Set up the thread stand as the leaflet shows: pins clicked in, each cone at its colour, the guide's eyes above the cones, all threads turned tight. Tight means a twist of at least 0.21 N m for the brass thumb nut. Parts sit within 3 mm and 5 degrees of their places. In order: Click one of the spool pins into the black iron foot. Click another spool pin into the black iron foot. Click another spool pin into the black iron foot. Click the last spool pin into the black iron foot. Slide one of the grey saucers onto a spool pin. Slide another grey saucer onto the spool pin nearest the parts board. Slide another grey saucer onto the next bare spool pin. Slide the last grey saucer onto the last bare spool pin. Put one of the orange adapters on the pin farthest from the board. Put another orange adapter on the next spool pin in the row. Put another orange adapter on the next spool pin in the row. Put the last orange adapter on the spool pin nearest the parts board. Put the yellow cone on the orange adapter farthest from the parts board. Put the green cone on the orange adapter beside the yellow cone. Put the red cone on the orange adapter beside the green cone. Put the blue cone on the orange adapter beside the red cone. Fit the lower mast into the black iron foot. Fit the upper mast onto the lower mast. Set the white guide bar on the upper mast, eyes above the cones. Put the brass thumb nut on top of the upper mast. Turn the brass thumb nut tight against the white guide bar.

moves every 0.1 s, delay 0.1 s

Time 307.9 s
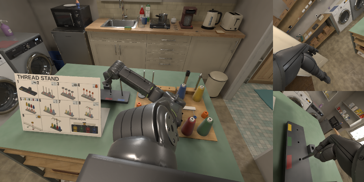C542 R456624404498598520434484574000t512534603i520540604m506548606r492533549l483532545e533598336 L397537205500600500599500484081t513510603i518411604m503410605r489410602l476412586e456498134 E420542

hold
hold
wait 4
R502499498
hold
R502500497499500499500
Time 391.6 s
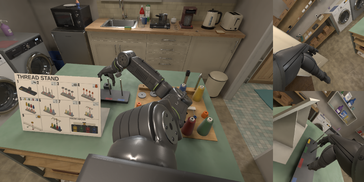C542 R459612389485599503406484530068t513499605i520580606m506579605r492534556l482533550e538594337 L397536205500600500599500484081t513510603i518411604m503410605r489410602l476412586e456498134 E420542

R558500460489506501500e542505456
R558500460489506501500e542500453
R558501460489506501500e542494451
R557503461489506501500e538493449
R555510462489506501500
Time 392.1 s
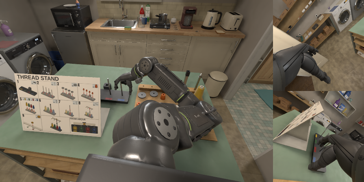C542 R483612373483598490409488541068t513499605i520580606m506579605r492534556l482533550e558594319 L397536205500600500599500484081t513510603i518411604m503410605r489410602l476412586e456498134 E420542

R552519464489506501500
R548530467489506501500
R544539469489506501500
R542545471489506501500
R541548472490506501500e508497458
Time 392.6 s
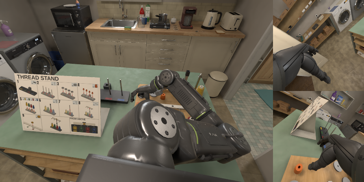C542 R504622359480595477414494550068t513499605i520580606m506579605r492534556l482533550e567595297 L397536205500600500599500484081t513510603i518411604m503410605r489410602l476412586e456498134 E420542

R539547473491506501500e507494463
R536543475491506501500e505495470
R529534480493505501500
R521524486495503500500
R512514492497502500500
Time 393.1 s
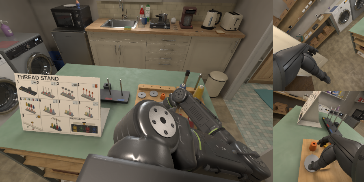C542 R519640349475591467418499558068t513499605i520580606m506579605r492534556l482533550e569595282 L397536205500600500599500484081t513510603i518411604m503410605r489410602l476412586e456498134 E420542

R506507496
hold
hold
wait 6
R499501501
hold
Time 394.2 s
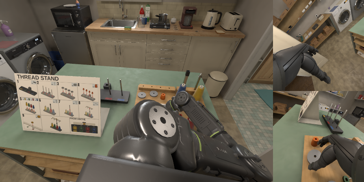C542 R521643347475591466419500559068t513499605i520580606m506579605r492534556l482533550e569595279 L397536205500600500599500484081t513510603i518411604m503410605r489410602l476412586e456498134 E420542

hold
hold
hold
Rt500499500i499501500m499496500
Rt500496500i497504500m498478493
Rt500493499i494507499m499462475
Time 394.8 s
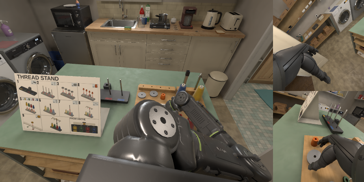C542 R521643348475591466419500559067t513498605i520581606m505577605r492534556l482533550e569596280 L397536205500600500599500484081t513510603i518411604m503410605r489410602l476412586e456498134 E420542

Rt500492499i494507499m500465462
Rm502481466
Ri498502499
hold
hold
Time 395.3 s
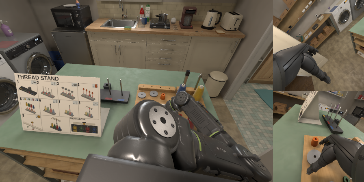C542 R521643348475591466419500559059t512490603i513587605m505537563r492534556l482533550e569596280 L397536205500600500599500484081t513510603i518411604m503410605r489410602l476412586e456498134 E420542

hold
R501501500t500506501i500497500
R501504500t500509501i500495501
R500508500t500508501i500495500
R500511499i500499499
R500512499i500501499
R500512499i500503498
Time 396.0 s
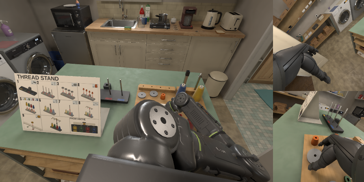C542 R521645348475591466419500558046t513498604i513578607m505537563r492534556l482533550e568597280 L397536205500600500599500484081t513510603i518411604m503410605r489410602l476412586e456498134 E420542

R500509500i500503498
R500506500i500503498
Rt500502500i500506498
Rt500507501i500502500m500500499r500500499l501500499
Rt500499500i500503498m500499500r500499500l501500500
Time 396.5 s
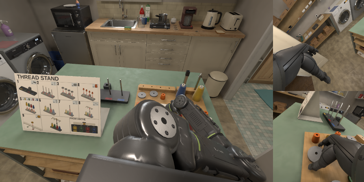C542 R521649348475591466419500559045t513499605i513577607m505537563r492534556l482533550e567598280 L397536205500600500599500484081t513510603i518411604m503410605r489410602l476412586e456498134 E420542

Rt500498500r500499500
Ri500501499r500500501l500500501
Rt500503500i500500501r500501500
Rt500504500i500495500
Ri500492500
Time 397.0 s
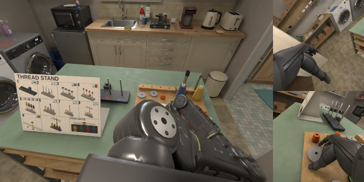C542 R521649348475591466419500559045t513500605i513580606m505536563r492534556l482533550e567598280 L397536205500600500599500484081t513510603i518411604m503410605r489410602l476412586e456498134 E420542

Rt500503500i500493499
Rt500503500i500499499
Ri500498500
Rt500503500
Rt500503500
Rt500502500i500498500
Rt500510500i500489499m500500498r500500498l500500498
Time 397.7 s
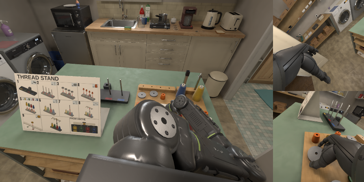C542 R521649348475591466419500559036t513505605i513572606m505536563r492534555l482533550e567598280 L397536205500600500599500484081t513510603i518411604m503410605r489410602l476412586e456498134 E420542

Rt501519498i501480497m500500497
R500498500t501522497i501478496r500500497l501500498
R500495501t501524496i502477496m500500497l501501498
R498488504500499500500t500520497i501481497m500500497r500500498
R493478509t499514499i501486499r500500498l500500498
R487466515500498500500t499510499i501489499m500500497r500500498l500500498
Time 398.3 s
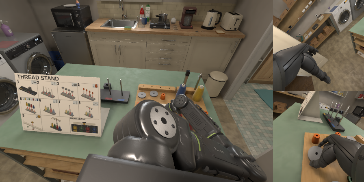C542 R521647348475591466419500558033t513507604i513570605m505536558r492534552l483533547e567598280 L397536205500600500599500484081t513510603i518411604m503410605r489410602l476412586e456498134 E420542

R481455521500498500500t499507500i501492500r500500498
R477448526500497500500t500505500i501494500m500500498r500500498l500501498
R474444529500496500500t500504500i500496500m500501499r500501499l500501499
R472444531500496500500m500501501
R471445531500496501500t501508500i500493500l500500501
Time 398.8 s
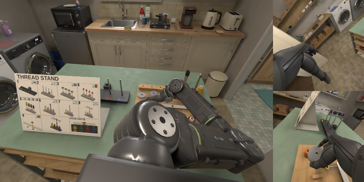C542 R513629357477591465417500555035t512506604i513570605m505536555r492534549l482534544e570592292 L397536205500600500599500484081t513510603i518411604m503410605r489410602l476412586e456498134 E420542

R469452534500497501500t501510500i501490499m500501500l501500500
R465460537500497501500t501511500i501489499m500500498r500501499l500500499
R461472541500497500500r500501498
R457484546500497500500t501510500i501491500m500500498
R455493549501497500500t501508500i501493500l500501499
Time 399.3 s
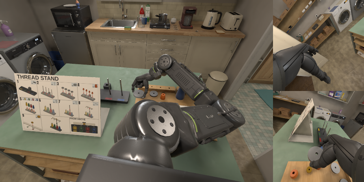C542 R499610372479591463414500551034t512506605i513569605m505537554r492536549l482534544e566585315 L397536205500600500599500484081t513510603i518411604m503410605r489410602l476412586e456498134 E420542

R453498551501497500500i500493500e460488556
R453499552501497500500t500510499i500490499e455485554
R453499552501497500500t500513499i500487499e450483551
R453500552501497500500t500514499i501486498e444481548
R453501551502497500500t501512500i501488499e439477545
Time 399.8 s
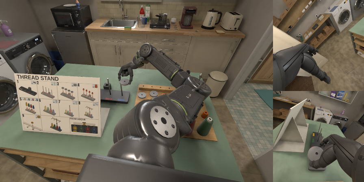C542 R479609393481590461411501546034t512507604i513570605m505538553r492536548l482535543e548579338 L397536205500600500599500484081t513510603i518411604m503410605r489410602l476412586e456498134 E420542

R457501547502497500500t501509500i501491500e438473539
R463502541502498500500t501507500i501494500e440469532
R473502531502499500500t500506500i500495500m500500501r500500501l500499501e449473523
R484502521t500510499i500491499
R494501512t501513499i501487499
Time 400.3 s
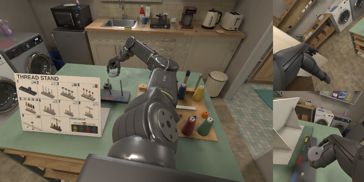C542 R461609411482590460409501541035t513506605i513570606m505538553r492536548l482535543e523568354 L397536204500600500599500484081t513510603i518411604m503410605r489410602l476412586e456498133 E420542

Rt501514499i501486498m500500499r499500499
Rt501511500i501488499l500501499
Rt500508500i500491500
R501499499501500500500t500506500i500494500
Rt500505500i500495500m500500502r500500501l501499501
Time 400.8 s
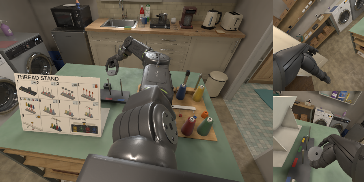C542 R459610414482590461409500542034t513506605i513570605m505538553r491536547l481535543e517565356 L397536204500600500599500484081t513510603i518411604m503410605r489410602l476412586e456498133 E420542

Rt500509500i501492500
R501499498t500512499i501489499m500500501l501500501
Rt500514499i501487499m500500499r500500499l500501500
Rt501514499i501486498l500501499
Rt501512500i501488499
Rt501510500i501490499m500500499
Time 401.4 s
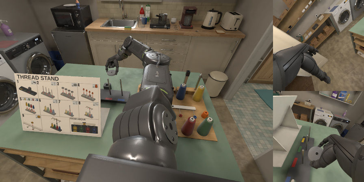C542 R459610414482591462409500542034t512507605i513570606m505538554r491536548l482535544e517565356 L397536204500600500599500484081t513510603i518411604m503410605r489410602l476412586e456498133 E420542

Rt501508500i501492500
Rt500507500i500493500
R500499497t500509499i500492499m500500501
R499499494t501512499i501488499
R497499489t501515498i502485498m500501500
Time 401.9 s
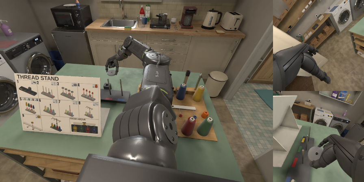C542 R459610414482591462409500542034t512506605i512570606m506538553r491536547l482535543e517565355 L397536204500600500599500484081t513510603i518411604m503410605r489410602l476412586e456498133 E420542

R495499482t500512499i501488499m500500499
R493498478501500499500t500509500i500491500
R492498475t500506500i500494500
R492499477t500505500i500495500m500500502r500500501l501499501
R494501481t501505500m500499503r500500502l501499502
